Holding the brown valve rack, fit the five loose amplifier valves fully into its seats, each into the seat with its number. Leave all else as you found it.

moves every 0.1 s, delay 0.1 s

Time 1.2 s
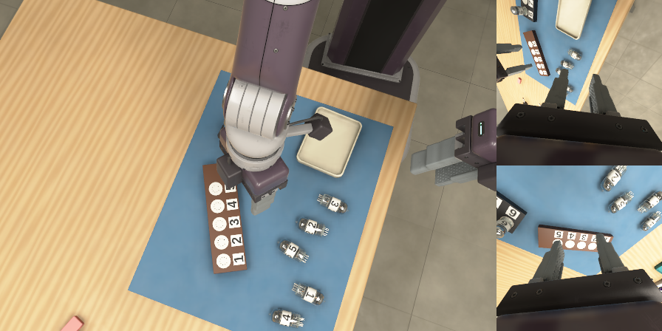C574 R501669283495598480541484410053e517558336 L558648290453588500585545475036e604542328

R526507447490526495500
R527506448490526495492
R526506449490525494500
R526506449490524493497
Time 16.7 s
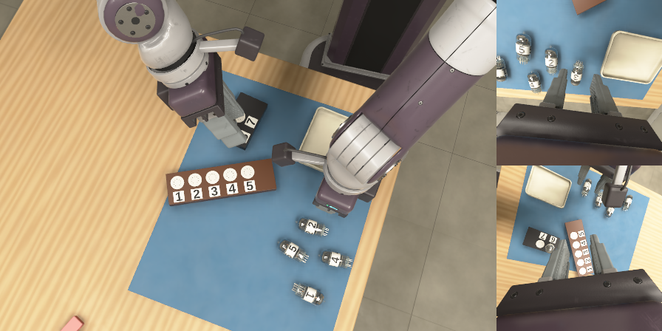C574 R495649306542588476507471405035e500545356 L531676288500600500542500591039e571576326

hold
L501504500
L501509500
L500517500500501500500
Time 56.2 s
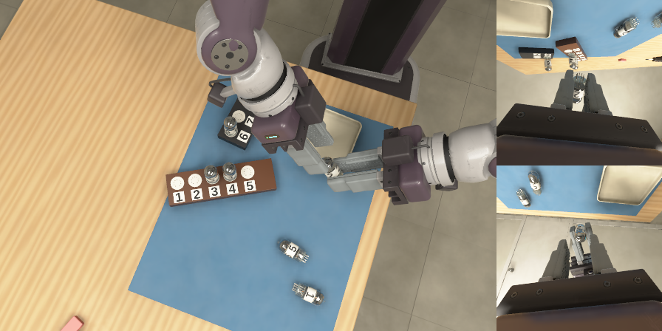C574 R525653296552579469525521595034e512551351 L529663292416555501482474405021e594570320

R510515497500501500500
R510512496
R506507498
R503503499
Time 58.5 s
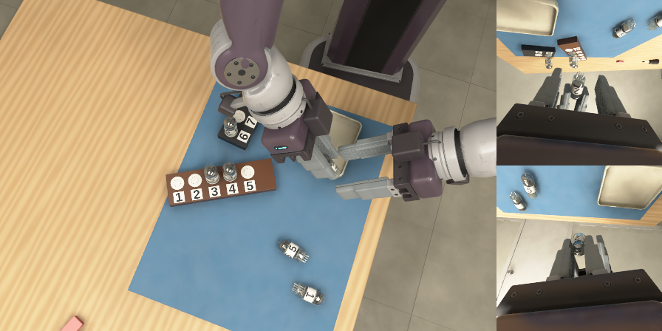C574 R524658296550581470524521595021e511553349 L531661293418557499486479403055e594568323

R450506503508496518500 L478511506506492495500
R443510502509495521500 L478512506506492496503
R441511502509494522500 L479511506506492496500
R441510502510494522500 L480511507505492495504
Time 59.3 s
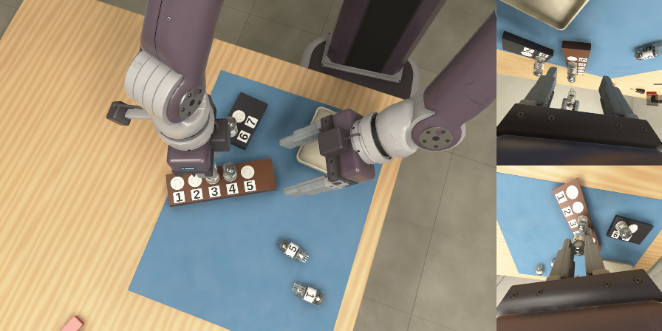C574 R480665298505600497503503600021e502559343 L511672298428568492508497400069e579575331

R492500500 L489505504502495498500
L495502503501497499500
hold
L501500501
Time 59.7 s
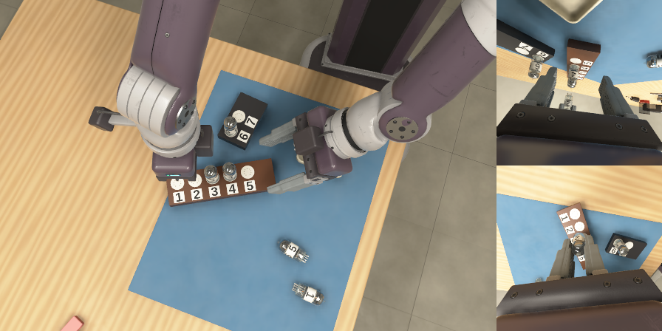C574 R476665298500600499501501600020e502560343 L506674299430571489515500401069e577577332

hold
hold
R502502501 L501503501
R502506501 L502509500
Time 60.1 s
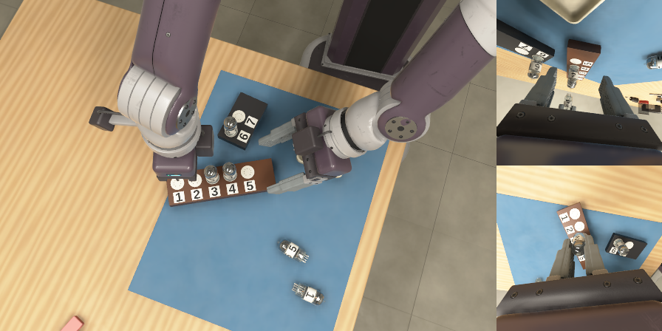C574 R476665298500600499501501600020e502560342 L506674299430571489515500401069e577578332

R502511501500499500500 L502517500
R502516501 L501522500500500500495
R501518500 L501521501
R501517500500500501500 L502517501
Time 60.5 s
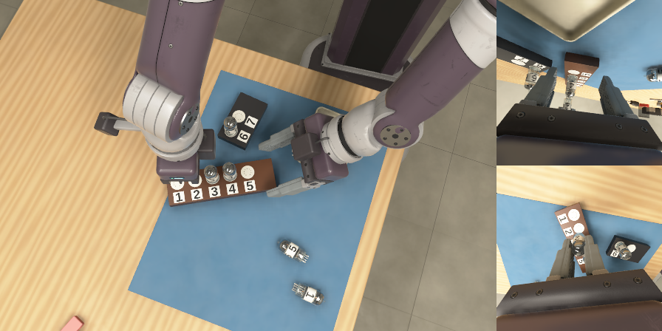C574 R476671298500600500501500600020e501565341 L506683299430571490515500401064e576586331

R501513501 L502510501
R501507501 L502504501
R501502501
hold
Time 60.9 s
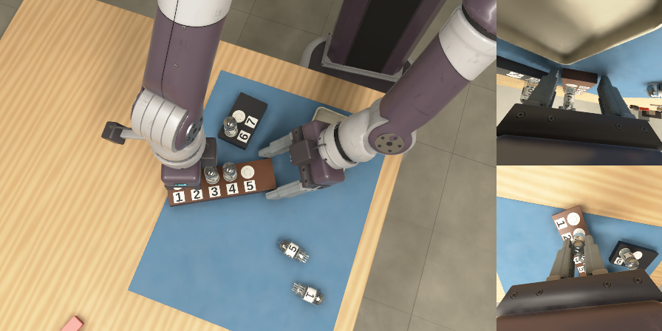C574 R476677298499600500501500600020e501568340 L506687299430571490515500401064e576589331

hold
L501499501500500500460
L501499501500500500460
L501499501500500500460
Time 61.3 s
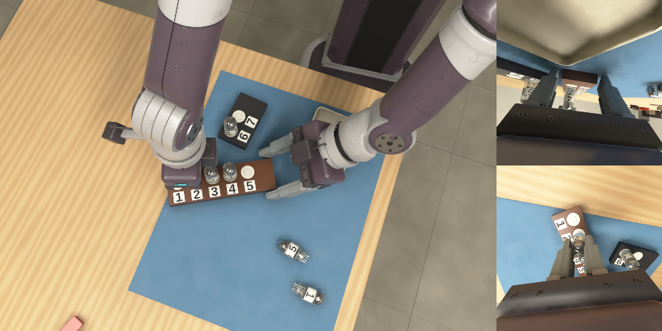C574 R476677298499600500501500600020e501568340 L506687299430571489515500401053e576589331

L501499501500500500490
L501499501500500500490
L501499501500500500490
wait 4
R501500501
R501501500
R501503500
R501505501
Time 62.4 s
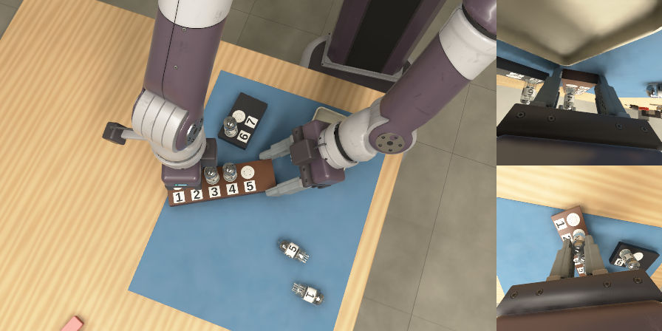C574 R476678298499600500501500600020e501569339 L506687299430571489515500401054e576589331

R501506501
R501505500
R501506501
R501507501
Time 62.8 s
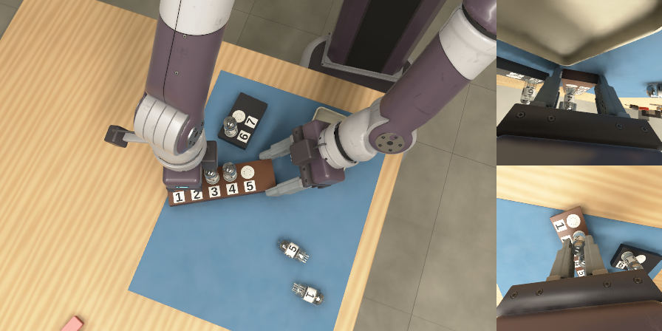C574 R476680298499600500500500600020e500571339 L506687299430571489515500401054e576589331

R501506501
R501504501
hold
hold
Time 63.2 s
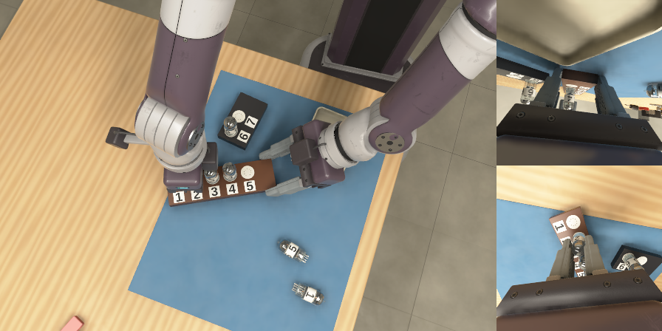C574 R476681298499600500500500600020e500572339 L506687299430571489515500401054e576589331

R501502501
R501500501500500500511 L501499501500500500516
hold
hold
hold
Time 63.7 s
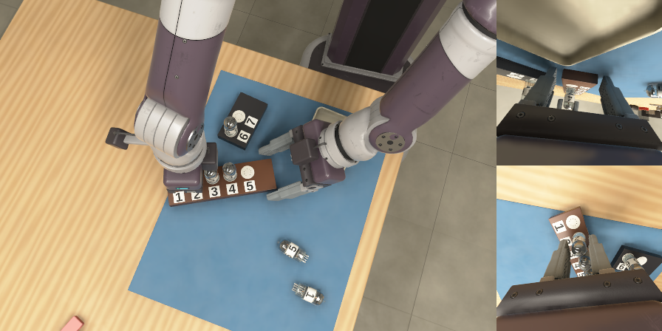C574 R476681298500600500500500600031e500572339 L506687299430571489515500401070e576588331

hold
hold
hold
R501491501 L505491501
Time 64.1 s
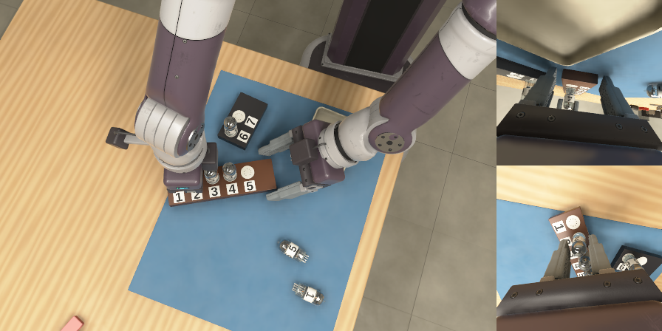C574 R476681298500600500500500600031e500572339 L506687299430571489515500401070e576589331

R502482501 L510482500500501500496
R505471502499500498500 L515476495496503496500
R510463503497500495503 L518475488492506490491
R523460506494500489500 L517483478488511483500
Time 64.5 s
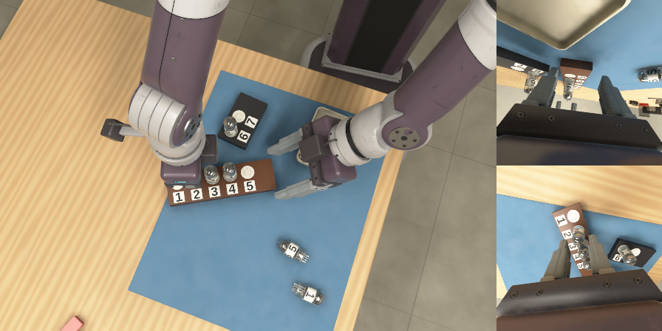C574 R478670298503600498500502600034e502563342 L512678296435575488510493401057e578578331

R536462510492500483500 L513493470485514479491
R536468510491500483500 L511498470486513480500
R531475508492500485500 L509498475489511484500
R528478508493499486500 L508498479491510486500
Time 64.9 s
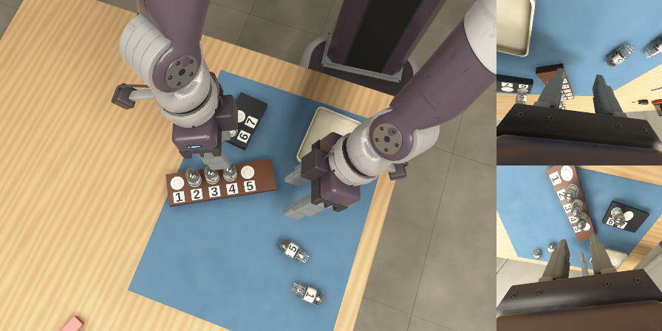C574 R492657302524596485503515599034e504550350 L516676284454587483486474404048e574573325

R526480507494499487500 L508498479491511486491
R521483506495500489500 L509498477491512484500
R518486505496500491500 L510498474490513482500
R513490504497499493500 L510498476491511483496
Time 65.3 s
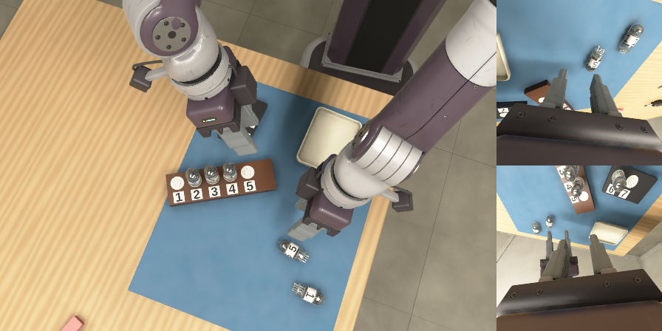C574 R501649304539590478505522597034e505545355 L519676274472593478463468413039e572577324

R507495502 L508498480493509486500
L506498487496506490500
hold
hold
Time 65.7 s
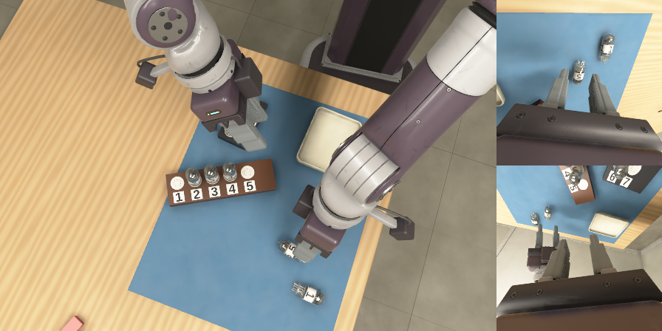C574 R502648304542588477505523597034e504545356 L521676268484595474450470419035e572582323

L502499501
hold
L501501500
L500506499
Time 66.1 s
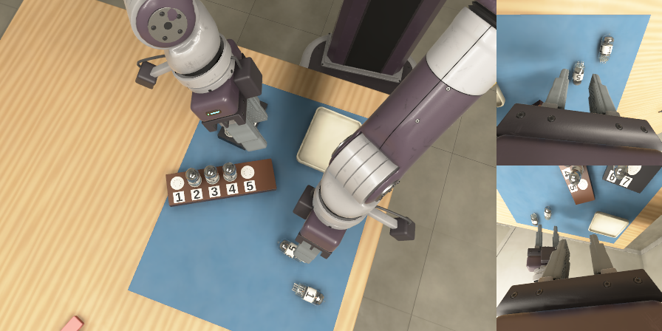C574 R502648304542588477505523597034e504545356 L521676268484595474450470419035e571582323

L499512497499501500497
L498519495
L498521495500501500496
L498519496
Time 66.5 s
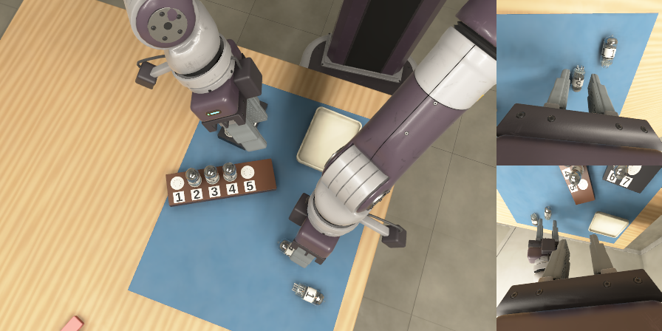C574 R502648304542588477506523597034e504545356 L520683266484595474449470419028e571593323

L499513497
L500506499
L500501500
hold
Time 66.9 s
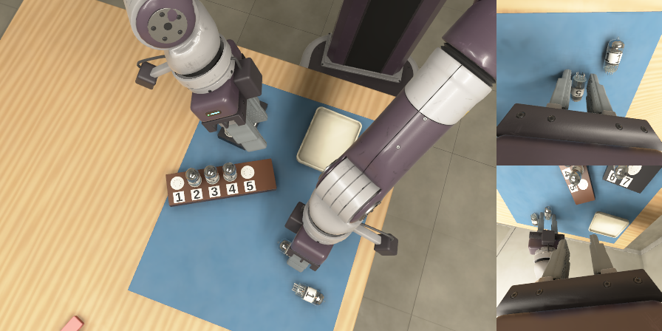C574 R502648304542588477505523597034e504545356 L519687265484595474449470420028e571599323

hold
L501499501500500501488
hold
hold
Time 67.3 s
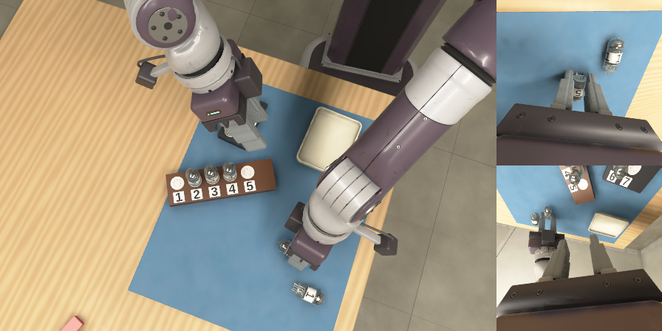C574 R502648304542588477505523597034e504545356 L519687265483595474449469420021e572599322

hold
L501499501499500500493
L501499501499500500504
hold
hold
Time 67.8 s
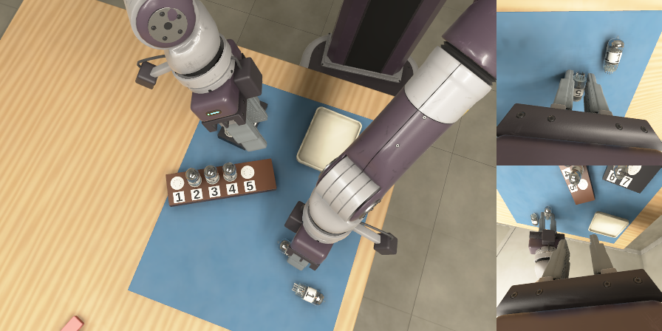C574 R502648304542588477505523597034e504545356 L519687265483595474449469420021e571598323

hold
L502499501
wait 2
R504499500502507498500 L502493501
R508498499505516494500 L502486503
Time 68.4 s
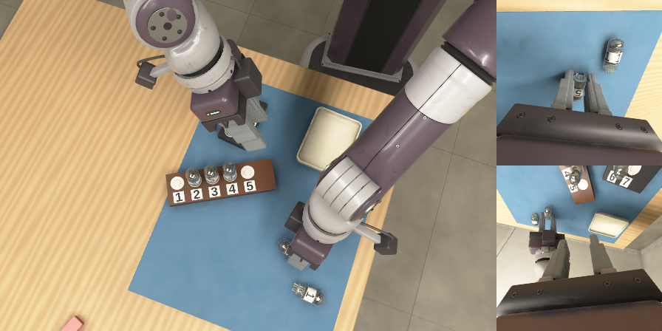C574 R502648304542588477507522597034e504545356 L519687265483595474449469420021e571597323

R513498499509526489500 L503477507501500503500
R517497498512534486500 L506473511503500507500
R517497498513535485500 L507476516505500512500
R516498498512532485500 L508483520506500516500
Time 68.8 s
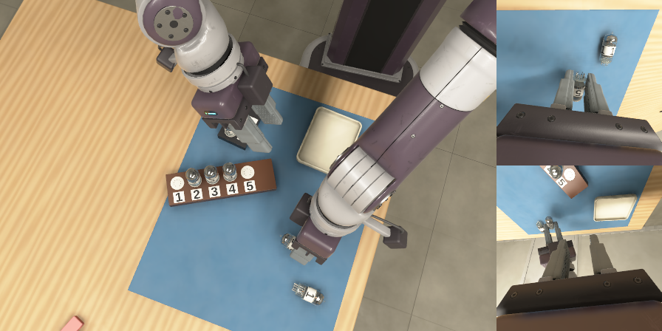C574 R508648303545584471549503587034e506544356 L520678268476594476452467419021e573580322

R514498498512529486500 L508486519506499517500
R513498498511526486500 L509488517506499515500
R512498498510524487500 L509489516505500514500
R513498498511524486500 L508489518505500516500
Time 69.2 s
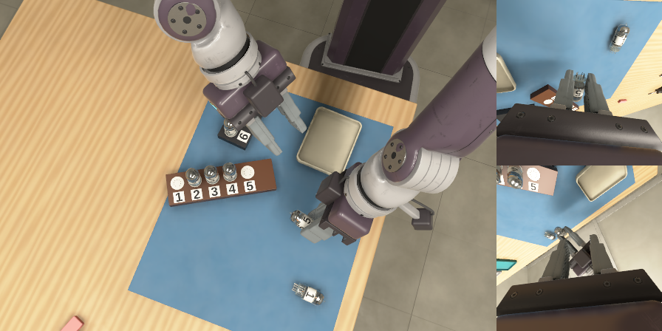C574 R513647302549580465579477557034e507544355 L523673276455588483461464416021e580569321

R515498498514528483500 L509486522507500520500
R518500497515530481500 L511483525508500523500
R518504494512524485500 L511482525508501524500
R516508494507515490500 L511483523507501522500
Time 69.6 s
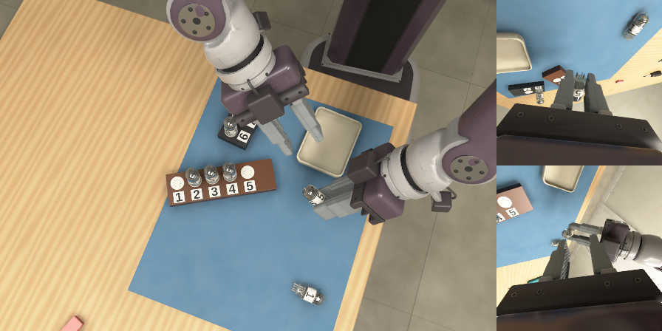C574 R519648300553575460584448514034e508545354 L527667285432573491472462412021e591568323

R512509495503506496500e501506494 L508488518506501516500e525516515
R507507497e501505492 L505492512504501510500e515511508
R503503498499500500500e500502495 L502496506502501505500e506505502
Re500501498 Le502502499
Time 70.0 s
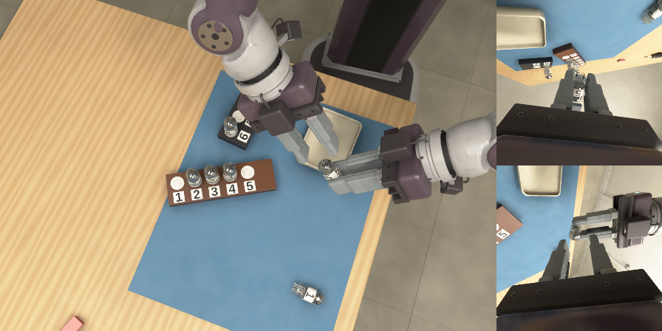C574 R524651298553574459582443504034e508547350 L530662291419558496479464409021e598572327

hold
hold
hold
hold
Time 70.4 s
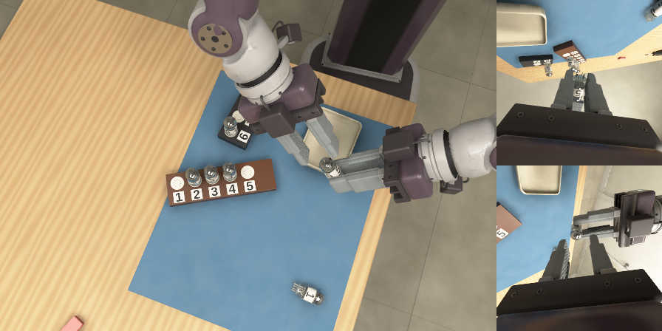C574 R524651298553574458582443504034e508547351 L530663292418557497478464409021e598573327

hold
hold
R502502501e498501493
R504506501e498503492
R507511499e500509491 L501499501
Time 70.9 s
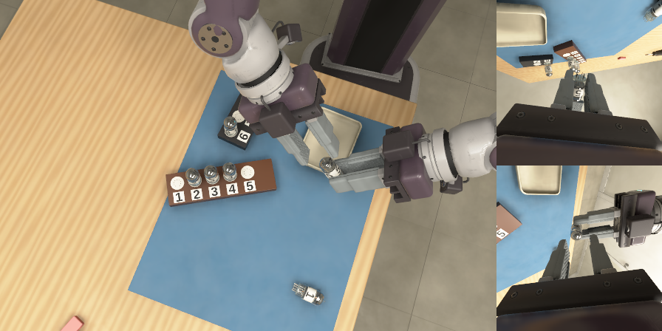C574 R524652298553574458582443504034e508547349 L530662292418557497478464409021e598572327

R509515497500500499500
R510513496
R509511495
R506507497
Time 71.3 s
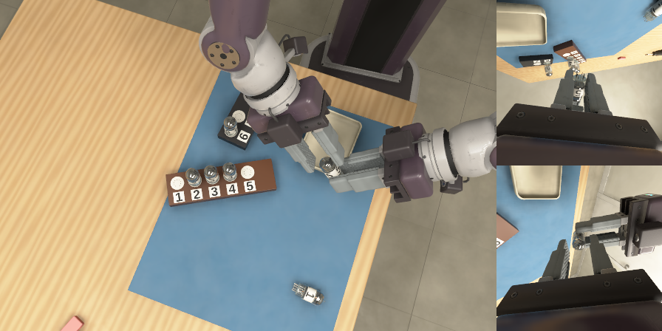C574 R528658296554573459581442504034e509553345 L530662292418557497478464409021e598572327

R503502499
R502500500
hold
hold
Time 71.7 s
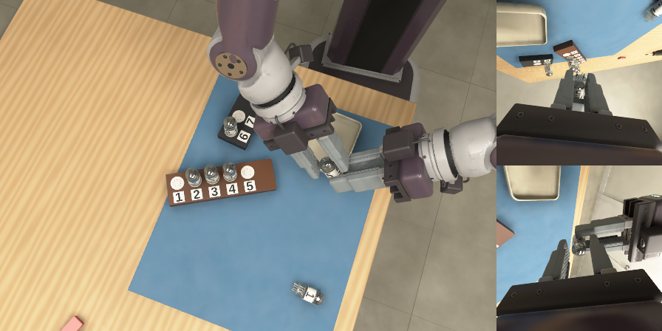C574 R529660295554573459581442504034e509554344 L530662292418557497478464409021e598572327

R501499501499500500465
hold
hold
hold
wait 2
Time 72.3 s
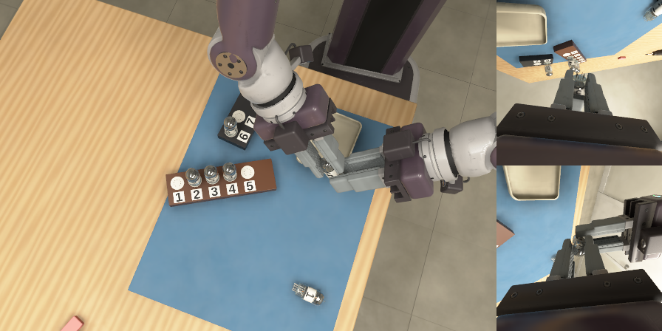C574 R529660295554573458582442504021e509554344 L530662292418557497478464409021e598572327

L500499501500500500529
hold
hold
hold
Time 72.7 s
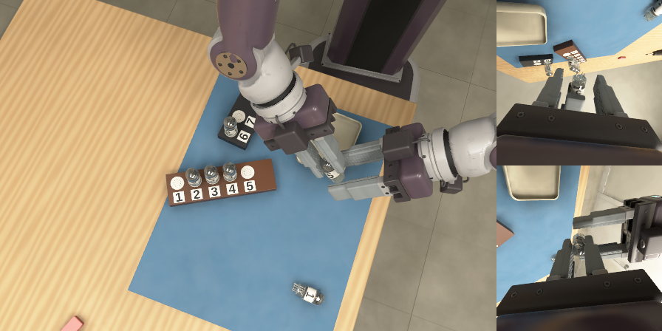C574 R529660295554573458581442505021e509554344 L530662292418557497478464409050e598572327

Re500501498 L504497501e504501503
L510493502e509497505
R500497502 L511492502501499500500e509495505
R497494504500500501500 L506494503503497499500e505496505
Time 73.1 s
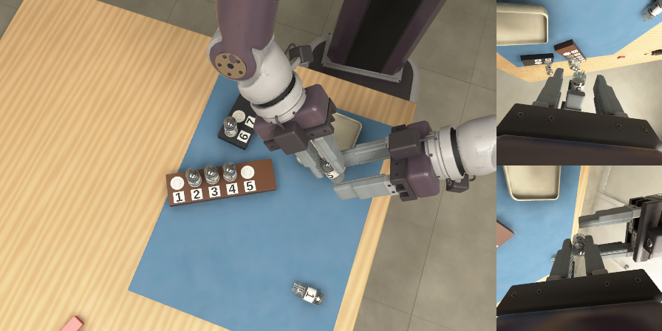C574 R529660295554573458581442505021e509553344 L533660292418557497479465409050e600571329

R493493505499496504500 L498499504505496498504e499499505
R488494506496490510500e499496501 L490504505506495498500e494506507
R485498506494483516500 L485508505506494498503e491509506
R483502504493476521500 L484508505506494497500
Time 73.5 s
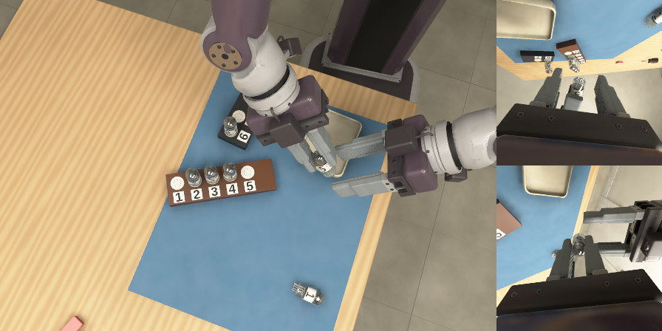C574 R524658297550578462587454520021e508550347 L529662293420560495485473405057e598572332

R483505503492470524500 L484508505506494497500
R483505503492468525500 L484507504505493498500
R482505503494467524500 L485508505505493498505
R482505503496466523500 L485507505506494498500
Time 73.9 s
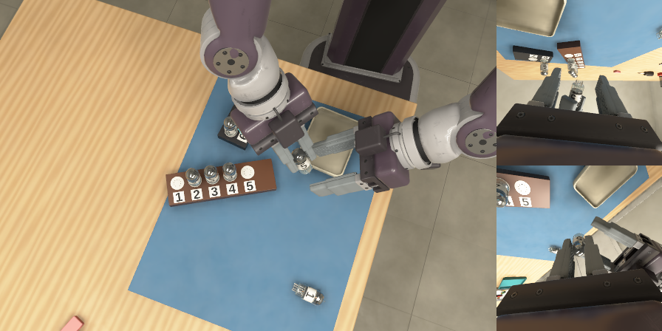C574 R516660298536589473577488563020e510548346 L522666295423564493494482402062e593575333

R482506503497465521500 L485508505506494498500
R482505503498465520500 L485508504505493498500
R482505504500465519500 L485508505505493498505
R482505504501463518500 L484507505505493498500
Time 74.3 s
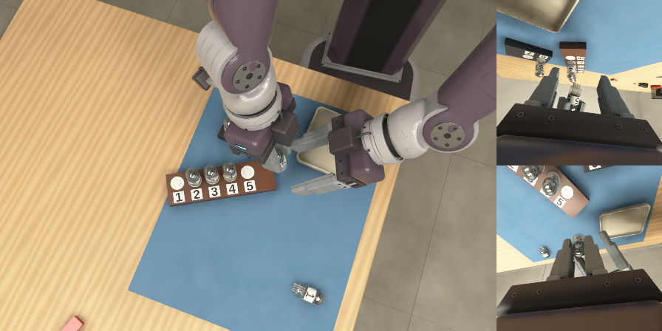C574 R507663300520597485535507593020e511549344 L514670297426567492503491400067e587577334

R483505504503463517500 L485507505505493498500
R483504503505463516500 L485508505505493498500
R485503502505469513500 L487507504505494498503
R490502502504477509500 L491504503503496499500
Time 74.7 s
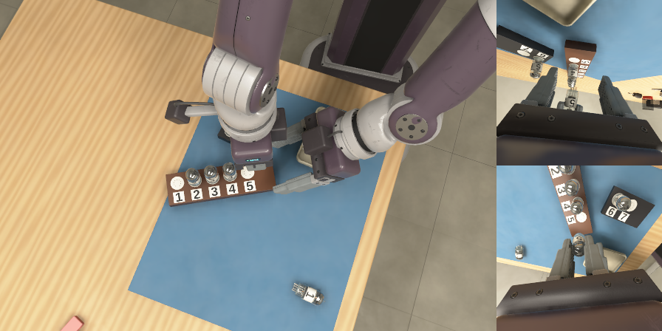C574 R500665301504600497482503598020e513551341 L507674299429570490513499401070e581580335

R494500502502486506500 L495501502501498499500
hold
hold
L502499501500500501500
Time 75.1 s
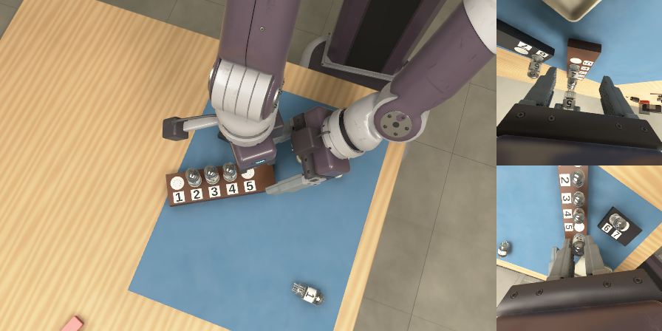C574 R498665301499600499470500595020e514552341 L506674299430571489515500401070e580581335

hold
hold
R501502501 L501503501
R501506501 L502509501500500500497
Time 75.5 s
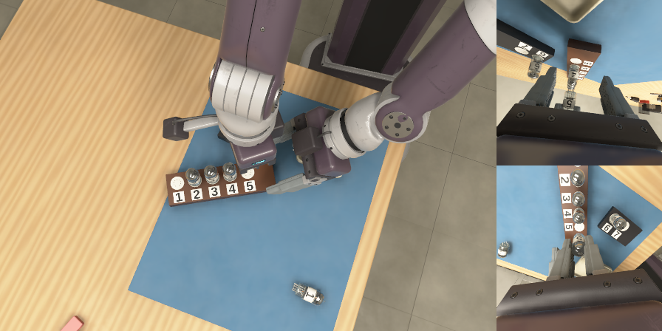C574 R498666301499600499470500595020e513552341 L506675299430570490515500401070e580581335

R501512500 L502517501
R501516500 L502522500500500500497
R501518500 L502522500
R501517501500501500500 L502517501
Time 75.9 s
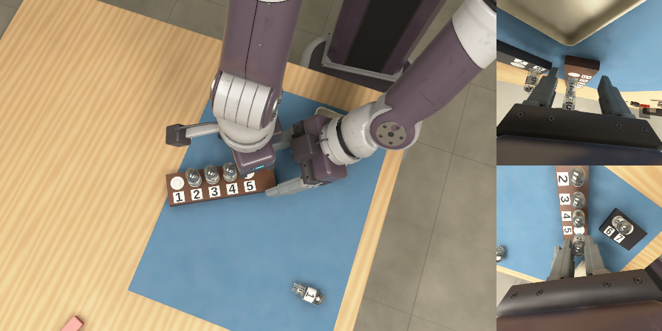C574 R498673301500600500470500595020e513557338 L506684299430571490514500401064e579589334

R502512501 L502510501
R502507501 L501504501
hold
hold
